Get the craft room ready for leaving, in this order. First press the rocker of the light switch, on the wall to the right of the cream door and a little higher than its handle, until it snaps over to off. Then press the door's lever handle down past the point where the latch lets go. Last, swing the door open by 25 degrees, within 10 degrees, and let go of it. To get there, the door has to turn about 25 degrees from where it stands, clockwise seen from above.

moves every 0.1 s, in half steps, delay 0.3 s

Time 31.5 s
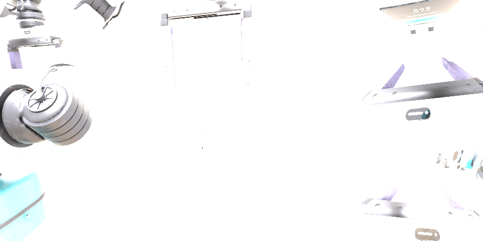C512 R514511374500600500401500515128e452459412 L400511433500600500401500515128e327457428

hold
Re510510510
Re524524524
Re532534530
Re538538529
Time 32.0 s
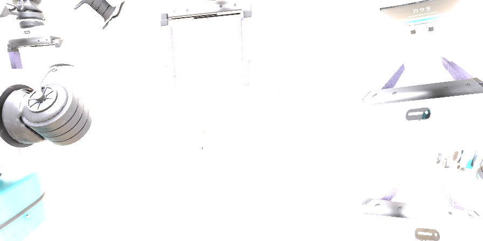C512 R514511373500600500401500515128e453460413 L400511433500600500401500515128e327457428

R506502500498500498460e532536526
R522504502490500492460e508528522
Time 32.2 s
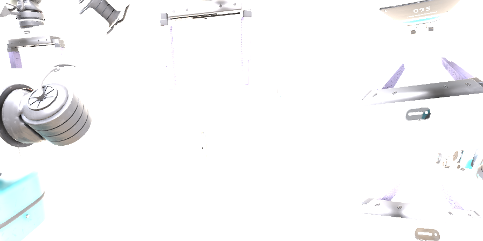C512 R514511373500600500401500515128e456463417 L400511433500600500401500515128e327457428

R538506505484502484460e494528524
R550508509478502478460e490538532
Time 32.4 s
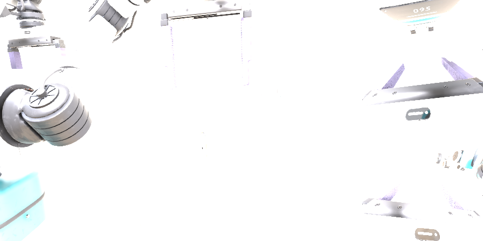C512 R515511373502600499401502515096e460468420 L400511433500600500401500515128e327457428

R556508509476500476460
R558508511474500474460
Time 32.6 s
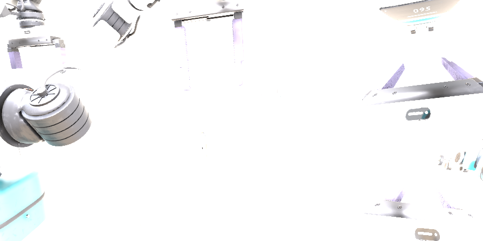C512 R520512374509599492402510515057e459471422 L400511433500600500401500515128e327457428

R558508509474500472473
R554506511476500470500e490570536
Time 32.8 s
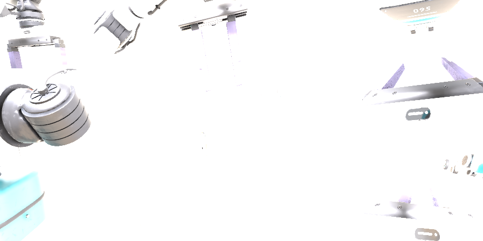C512 R527513375518597482403521514017e458475426 L400511433500600500401500515128e327456428

R552506511478498470500e490576534
R552506513478498470500e488572528
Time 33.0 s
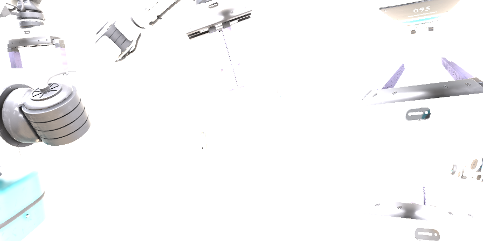C512 R531513376526593475405529512000e457482430 L400511433500600500401500515128e327457428

R552504513478496470500
R548502515480494468500
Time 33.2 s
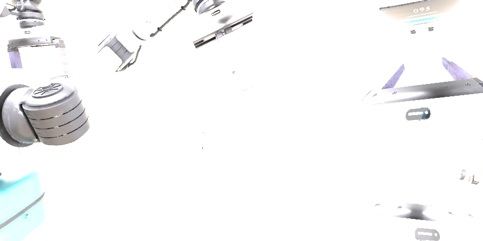C512 R539514378539585466410544507000e456491434 L400511433500600500401500515128e327457428

R546502517480494468500
R544502519480494470500
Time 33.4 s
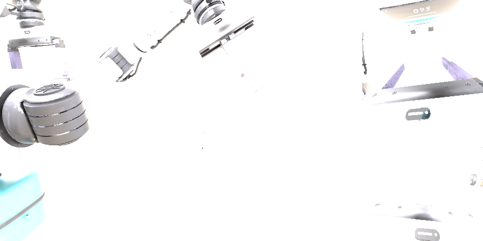C512 R543515379546579461414552504000e454498436 L400511433500600500401500515128e327457428

R542502519482492470500
R540502519482488470500
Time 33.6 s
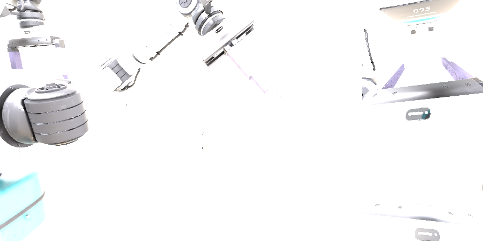C512 R548515380557570456422562498000e452506438 L400511433500600500401500515128e327457428

R536502520482488470500
R532500524482486470500
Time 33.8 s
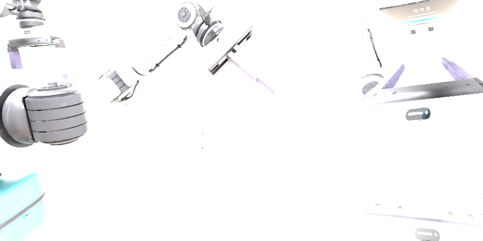C512 R553515383565560453429570491000e450514439 L400511433500600500401500515128e327457428

R528500524482482472500
R524500526482480474500
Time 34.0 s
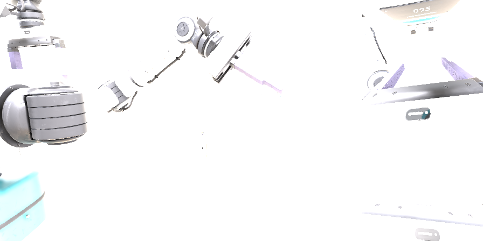C512 R557515385574548453439577483000e447522439 L400511433500600500401500515128e327457428

R520500526482480476500e480574484
R516500526480478480500e492590476
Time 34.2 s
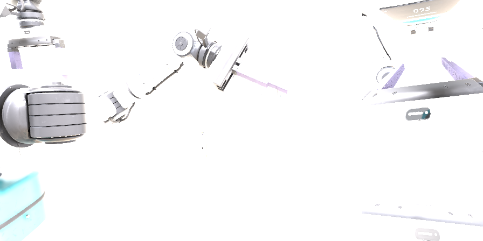C512 R560515388582537455449582474000e444530439 L400511433500600500401500515128e327457428

R512500528478476482500e502598466
R506500530478474486500e509596458
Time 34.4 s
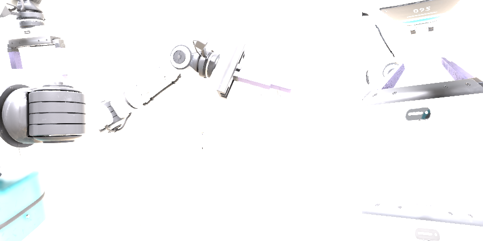C512 R562515390588526460459584464000e442537437 L400511433500600500401500515128e327457428

R502500530476472490500e507578460
R500502530474472494500
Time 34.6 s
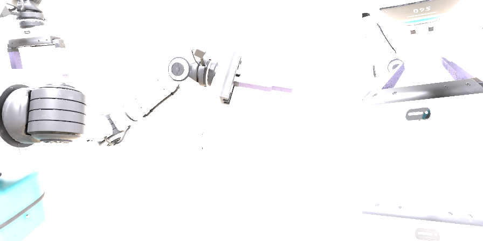C512 R564515394593516466469583454000e442548433 L400511433500600500401500515128e327457428

R496502528474474498500
R492502526472476500500
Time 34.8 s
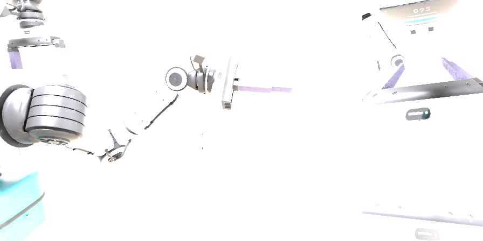C512 R564515397596509475478580444000e443557429 L400511433500600500401500515128e327457428

R490504526470478502500
R488504524470482506500
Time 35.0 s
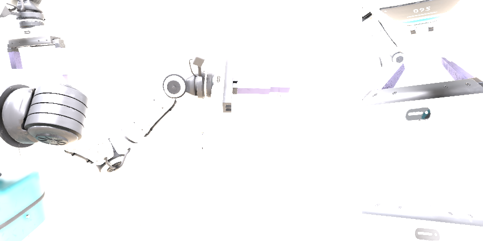C512 R563515401599506486486572432000e443562426 L400511433500600500401500515128e327457428

R488504520468484508500
R486504520466486510500
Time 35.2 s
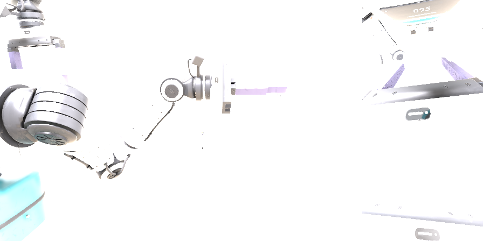C512 R562516404600505493491563423000e444566423 L400511433500600500401500515128e327457428

R480504522470488510500
R459504537482492506500e472506494
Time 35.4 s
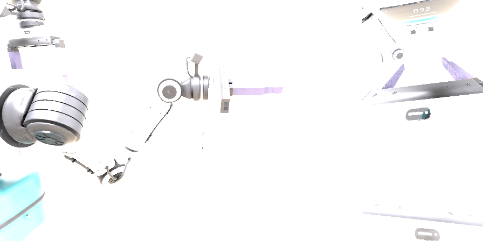C512 R561516405600507497494555417000e445567421 L400511433500600500401500515128e327457428

R447502553492496502500e464520482
R463500553496500500500e488524478
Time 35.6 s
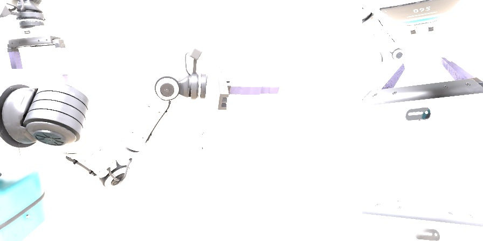C512 R558516408599510500496545411000e446568421 L400511433500600500401500515128e327457428

R489502544e508518484
R502502524e510506494
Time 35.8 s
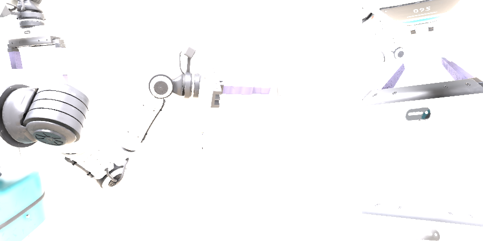C512 R551517415599511502497541409000e441570419 L400511433500600500401500515128e327457428

R500502508e504502498
hold
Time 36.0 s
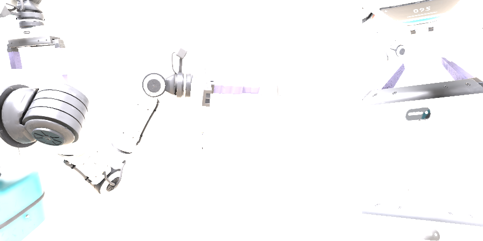C512 R551517418599511501496541409000e442572417 L400511433500600500401500515128e327457428

hold
R520502504
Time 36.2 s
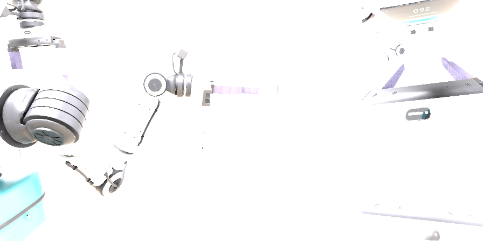C512 R551517420599511501496541409000e443572417 L400511433500600500401500515128e327457428

R536504508
R540506513
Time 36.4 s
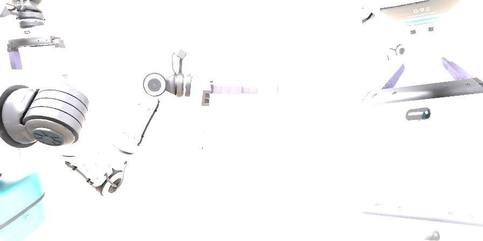C512 R551517420599511501497541409000e443572417 L400511433500600500401500515128e327457428

R536504514
R530502512
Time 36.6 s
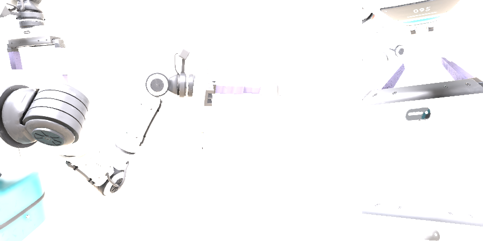C512 R555517420599511501496541409000e445572417 L400511433500600500401500515128e327457428

R524502512
R518502510
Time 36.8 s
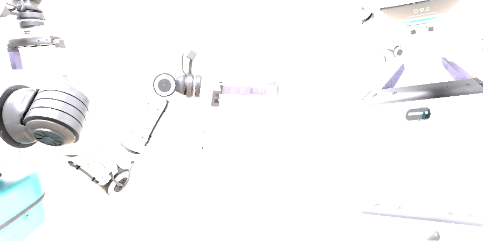C512 R559518422599511501496541409000e448571418 L400511433500600500401500515128e327457428

R514502508
R512502508
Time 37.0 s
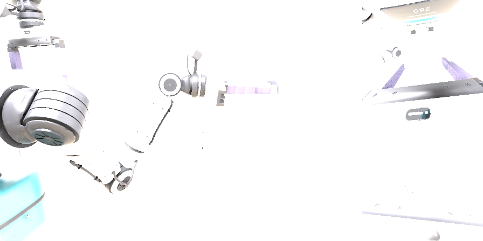C512 R562518423599511501496541409000e450571418 L400511433500600500401500515128e327457428

hold
hold
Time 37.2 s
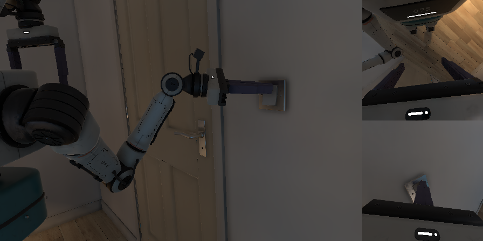C512 R562518424599512501496541409000e450571418 L400511433500600500401500515128e327457428

R478498502498496500500
R444496499494494502540
R414492507482490502540
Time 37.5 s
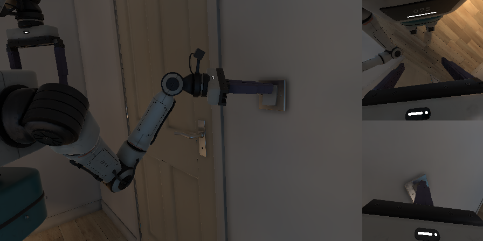C512 R562518424599512501496541409000e450571418 L400511433500600500401500515128e327457428

R400486519472486498540e466524474
R406488533468486496540e493538458
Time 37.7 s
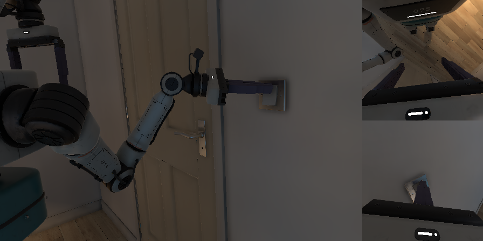C512 R558518424599512502497539408000e446571418 L401511433500600500401500515128e327457428

R415492545466488492540e499534458
R421494553466492486540e484528464
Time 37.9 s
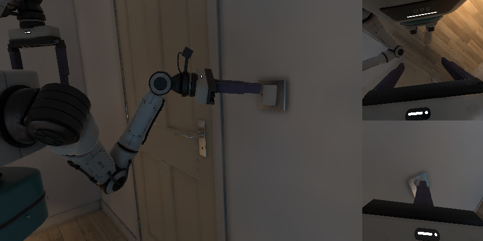C512 R545516426599512507503529404000e442574416 L400511433500600500401500515128e327457428

R425494555466492484540e492528464
R433498557468492482522e515528462
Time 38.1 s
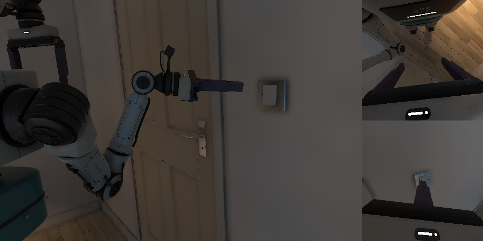C512 R538515429599511509507520402000e442577411 L400511433500600500401500515128e327457428

R441502557470492480500e513528462
R447506557470492478500
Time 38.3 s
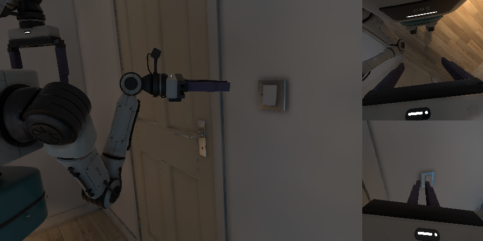C512 R529515435599507511511506401040e440580407 L400511433500600500401500515128e327457428

R449506557472492476500
R455510555472492476500
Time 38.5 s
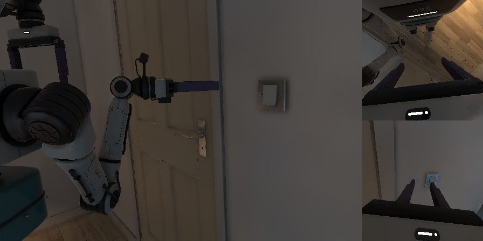C512 R521515443599499514514491401052e442583403 L400511433500600500401500515128e327457428

R461514553472490476500
R463518551474490474500e505518460
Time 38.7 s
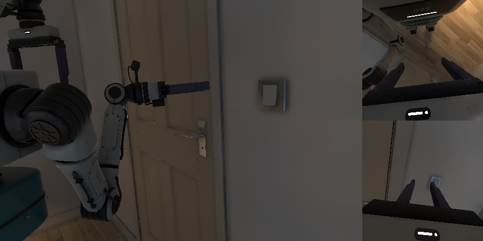C512 R517515447598494517515481403052e442586399 L400511433500600500401500515128e327457428

R465520550476490474500
R467522546476490474500
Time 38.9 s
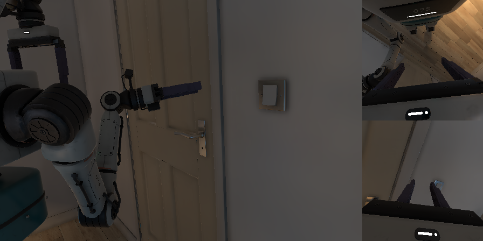C512 R511517455596485522516467407052e443588395 L400511433500600500401500515128e327457428

R471524544474490474500
R473528544474488476500
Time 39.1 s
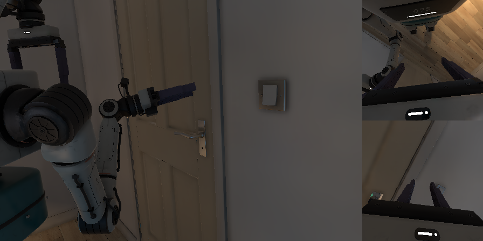C512 R508519459594479526515459410052e444590391 L400511433500600500401500515128e327457428

R475530542476486476500
R477532540476486474500
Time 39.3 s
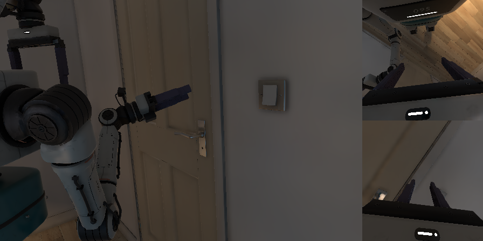C512 R504521464591472531514450415052e447591386 L400511433500600500401500515128e327457428

R479534538476488474500
R482538536476488474500
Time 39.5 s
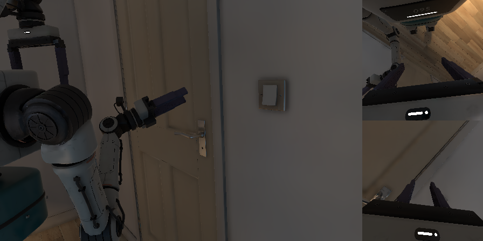C512 R501525470585466540512438422052e450592382 L400511433500600500401500515128e327457428

R484540534476486476500
R486544532476486476500
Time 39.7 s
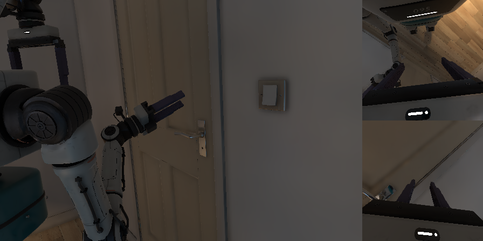C512 R499528473581462546510432427052e454593378 L400511433500600500401500515128e327457428

R488546530476486476500
R490548528476484476500
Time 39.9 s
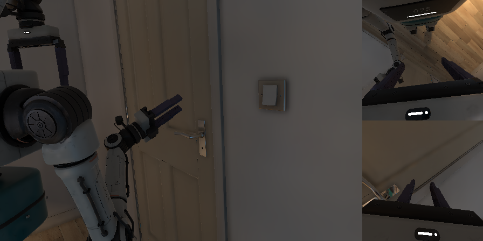C512 R497532477574459553505425434052e459593374 L400511433500600500401500515128e327457428

R490550526476484476500
R492554524476484476500e554482465
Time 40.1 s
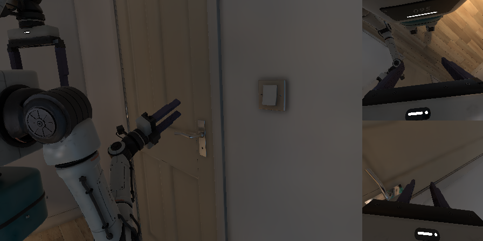C512 R495537480567457560501419441052e463593370 L400511433500600500401500515128e327457428

R492556522476484476500e554480467
R494558518474484476500e550478469
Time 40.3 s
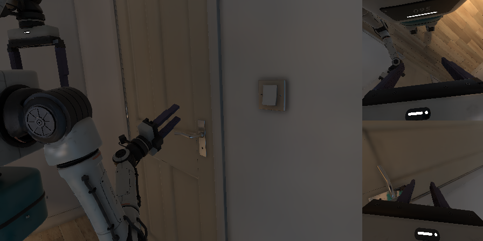C512 R494543483560457568497414449052e469592365 L400511433500600500401500515128e327457428

R496560516474484478500e548478473
R498560514476484478500e548474477
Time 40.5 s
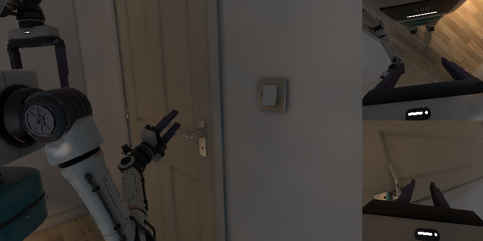C512 R493549486551458575491411456052e475589362 L400511433500600500401500515128e327457428

R500560512476486478500e546474481
R502556510478488482500
